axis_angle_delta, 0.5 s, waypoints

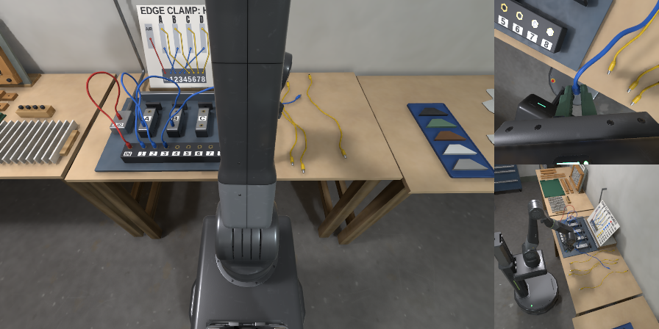R 384 -27 978, -11 18 -98, 50 -84 -21, 12. Base. Head 0 55. Camera -97 0 1514, 57 0 -82, 0 -100 0

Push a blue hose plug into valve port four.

position: 1.9 17.3 0.6; rotation: 0.47 -0.77 0.43 35.4; gripper: 0.0
base: 0.0 0.0 0.0
